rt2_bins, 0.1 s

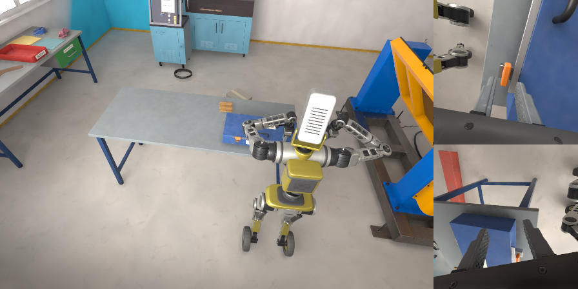R 358 -234 253, 32 12 -94, -93 -12 -34, 52. L 387 11 152, 0 0 -100, 100 -6 0, 29. Base. Camera -873 406 1386, 68 5 -73, 10 -99 2

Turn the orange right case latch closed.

0 128 128 128 128 128 128 134 128 127 122 128 128 128 188 128 128 128
